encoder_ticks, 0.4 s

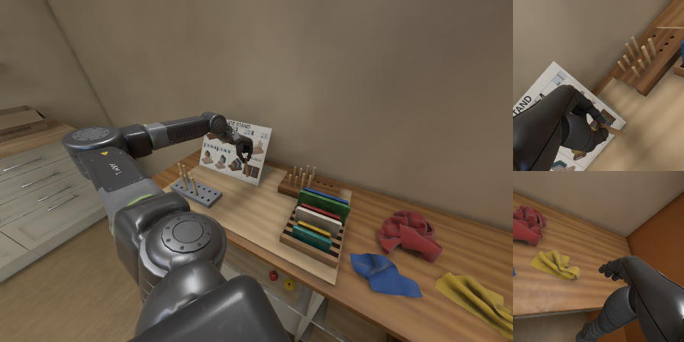R joints 111 49 -92 108 -106 79 -119, 501 -189 313, 0 0 -100, 100 0 0, 96, tips 15 -12 123, 21 106 124, 4 106 125, -13 107 122, -28 104 102. L joints 72 113 -76 97 100 -45 -5, 314 642 214, 6 1 -100, -98 -21 -6, 0, tips 15 -36 124, 17 -57 126, 7 -46 63, -10 -42 56, -22 -42 51. Torso joints 325. Base. Head 60 36. Camera 44 78 612, 40 70 -59, 86 -51 -2
3309,2603,997,3281,844,2949,698,96,15,-12,123,21,106,124,4,106,125,-13,107,122,-28,104,102,2864,3336,1183,3154,3186,1538,1994,0,15,-36,124,17,-57,126,7,-46,63,-10,-42,56,-22,-42,51,325,0,0,2048,2727,2456

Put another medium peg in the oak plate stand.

3309,2603,997,3281,844,2949,698,96,15,-12,123,21,106,124,4,106,125,-13,107,122,-28,104,102,2842,3187,1298,3145,3102,1455,2073,0,18,-51,119,19,-42,120,7,-45,64,-10,-43,56,-21,-41,51,325,0,0,2048,2726,2456
